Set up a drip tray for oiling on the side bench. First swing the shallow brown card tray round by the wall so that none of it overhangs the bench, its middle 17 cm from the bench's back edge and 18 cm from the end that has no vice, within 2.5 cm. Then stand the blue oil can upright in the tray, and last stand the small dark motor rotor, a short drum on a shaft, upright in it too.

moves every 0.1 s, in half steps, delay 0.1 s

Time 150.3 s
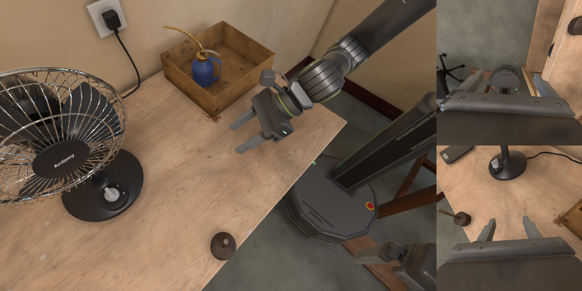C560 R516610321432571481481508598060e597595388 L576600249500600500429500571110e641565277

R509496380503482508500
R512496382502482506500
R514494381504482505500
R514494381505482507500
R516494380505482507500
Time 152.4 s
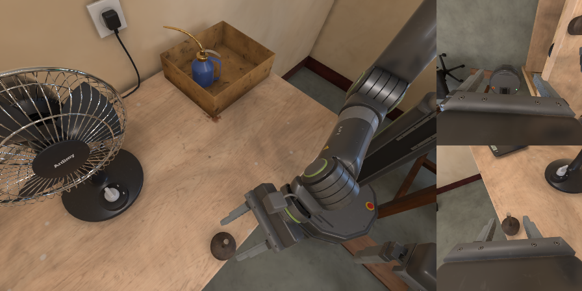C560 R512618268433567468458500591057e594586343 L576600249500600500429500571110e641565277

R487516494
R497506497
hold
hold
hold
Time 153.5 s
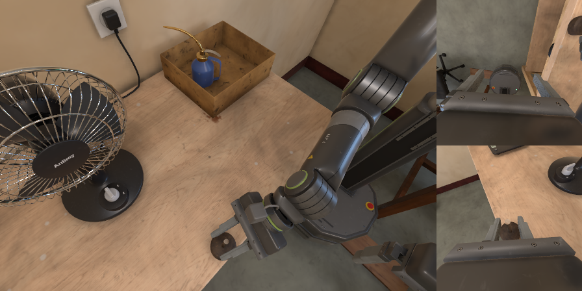C560 R507623266433567468457500591029e590583341 L576600250500600500429500571110e641565277

hold
hold
R503494501
R503478501
R504454505
R504420518498504501500
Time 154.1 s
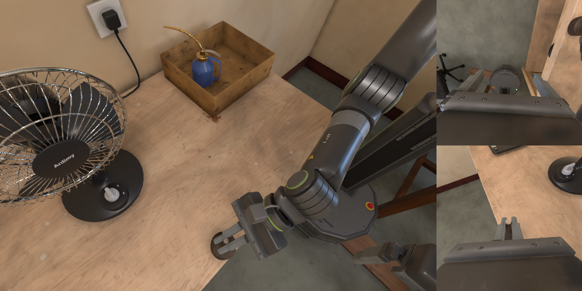C560 R507623266433568469458500591010e590583341 L576600249500600500429500571110e641565277

R509404539499508503500
R511410564499512503500
R511428587499516503500
R509444599499518503500
R510450602499520504500
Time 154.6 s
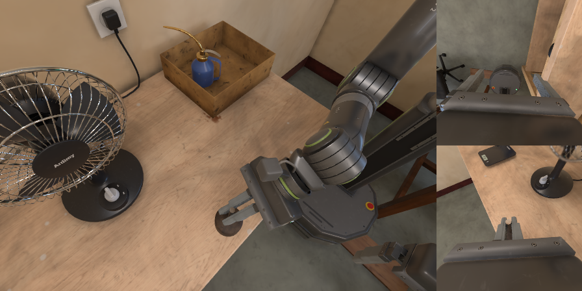C560 R509603280431568475465500594010e591587349 L576600249500600500429500571110e641565277

R511452604499520504500
R513456605499520503500
R514462607499520503500
R513470612499520503500
R514480614501520502500
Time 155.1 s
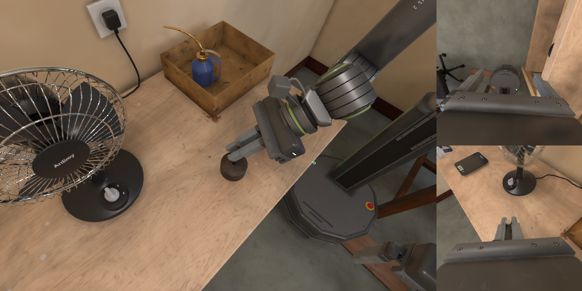C560 R511593308428568487483500599010e590592366 L576600249500600500429500571110e641565277

R514486614501520502500
R514490614499520503500
R514492614499522504500
R514492614501520504500
R516492613501520502500
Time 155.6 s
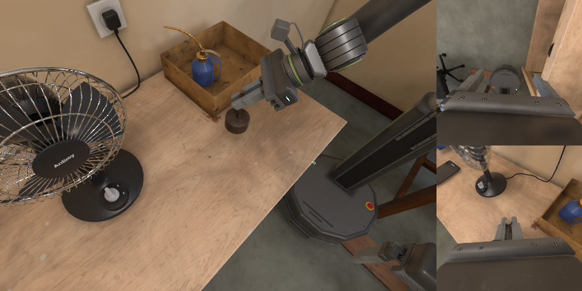C560 R514591339426567501501500600010e588591393 L576600250500600500429500571110e641565277

R516492613501520502500
R516494613501520502500
R516492613501520502500
R518492612503520501500
R518492612502520499500
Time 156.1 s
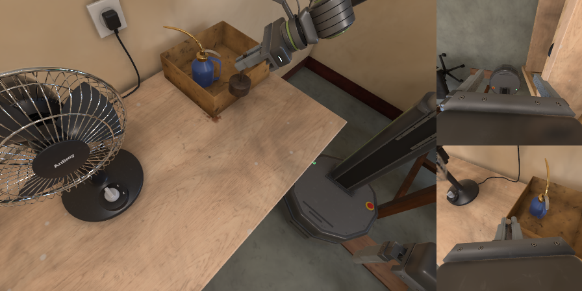C560 R517591370427567514520501598010e586575427 L576600250500600500429500571110e641565277

R517494610500520500500
R517496610501520502500
R516504609503520501500
R515530592503516501500
R512560572501512502500
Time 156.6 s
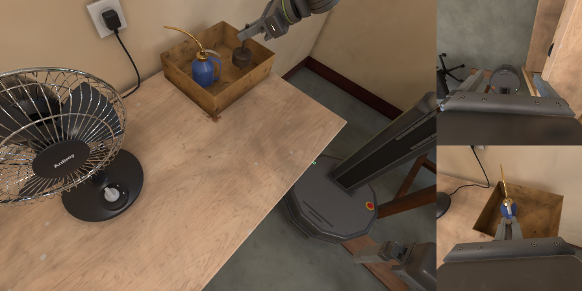C560 R521592401431567527537500593010e584539453 L576600250500600500429500571110e641565276

R510584541500508500500
R507588514
R508556499
hold
R504494494
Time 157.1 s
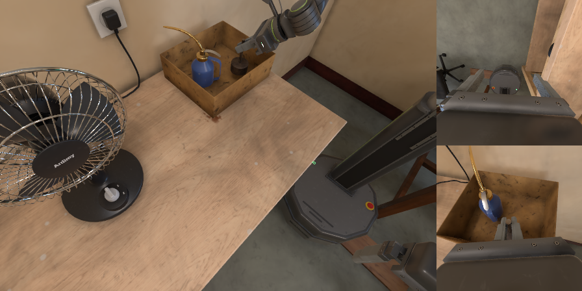C560 R522612412433567532543500590010e599556453 L576600250500600500429500571110e641565276

hold
hold
hold
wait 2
R506492498
hold
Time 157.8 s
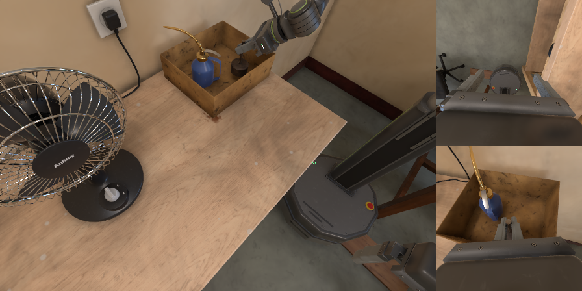C560 R522612411433567532542500591010e599556452 L576600250500600500429500571110e641565276

hold
hold
R504514501
R504532501
R506534498
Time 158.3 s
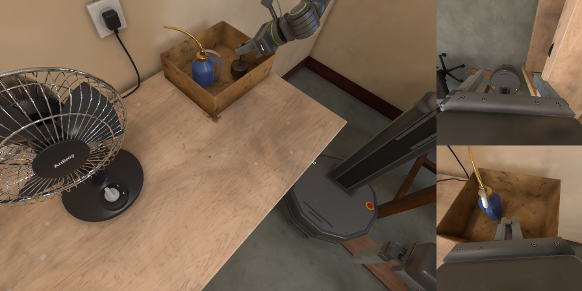C560 R522615411433567532543500590010e600558452 L576600250500600500429500571110e641565276

R506524498
R504516499
R504512499
R504504499
hold
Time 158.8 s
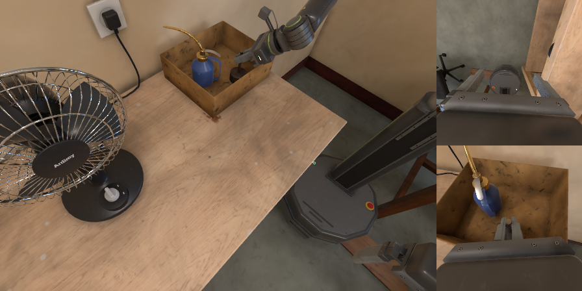C560 R522622411433567532543500591010e604565448 L576600250500600500429500571110e641565276

hold
R504498501500500500535
hold
hold
hold
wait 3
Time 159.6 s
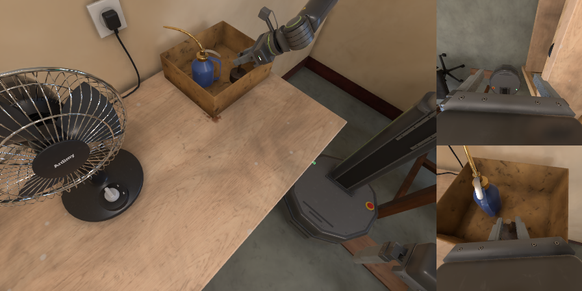C560 R522622411433567532542500591034e604566448 L576600250500600500429500571110e641565276

hold
R506494498
R520478491
R538460481
R546442467
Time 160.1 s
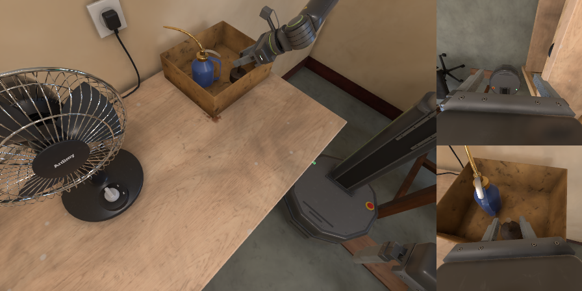C560 R524621410433567532542500591045e605565449 L576600250500600500429500571110e641565276

R544428457
R533422448
R520428447
R509454465
hold
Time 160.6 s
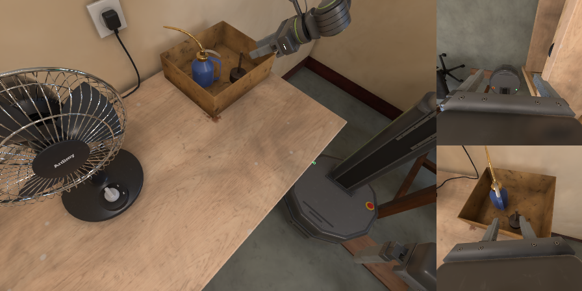C560 R533602398433567531542500591045e601565447 L576600250500600500429500571110e641565276

hold
hold
hold
hold
R501498497
